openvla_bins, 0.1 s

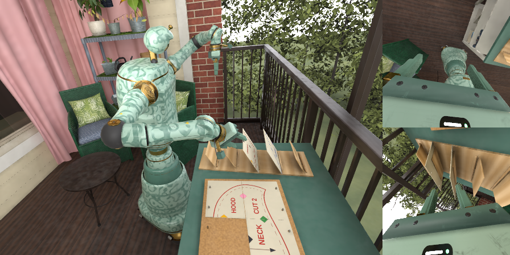R 194 58 848, 73 27 63, -65 56 51, 45. L 157 -356 1286, 10 87 49, -14 50 -86, 110. Base. Camera 654, -10 -87 -49

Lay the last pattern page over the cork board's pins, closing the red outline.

128 117 141 133 121 134 104 128 128 128 128 128 128 255 128 128 128
